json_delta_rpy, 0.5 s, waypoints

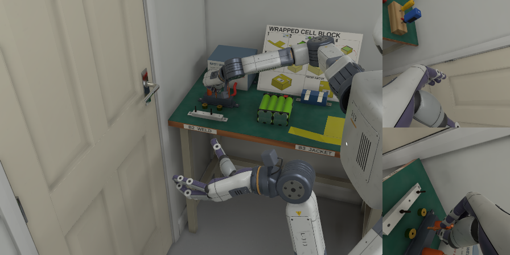R 408 -729 121, -21 -53 -82, 91 -41 3, 0, tips 15 36 125, 17 52 126, 6 44 70, -10 40 62, -21 39 56. L 559 103 447, 53 -84 8, -78 -45 44, 96, tips 15 12 123, 21 -106 124, 4 -106 125, -13 -107 122, -28 -104 102. Camera 607 836 1073, -5 -81 -59, -99 10 -6

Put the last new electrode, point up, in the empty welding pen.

{"right": {"position": {"x": 11.5, "y": -73.6, "z": 58.0}, "rotation": {"roll": -1.2, "pitch": -2.2, "yaw": 3.3}, "thumb": {"thumb_x": 2.0, "thumb_y": 6.0, "thumb_z": -2.0}, "index": {"index_x": -0.2, "index_y": -0.3, "index_z": -1.5}, "middle": {"middle_x": 0.0, "middle_y": 0.0, "middle_z": -0.1}, "ring": {"ring_x": 0.0, "ring_y": 1.0, "ring_z": -1.0}, "little": {"little_x": 0.4, "little_y": 0.0, "little_z": -0.1}}, "left": {"position": {"x": 0.2, "y": 0.1, "z": -0.2}}}
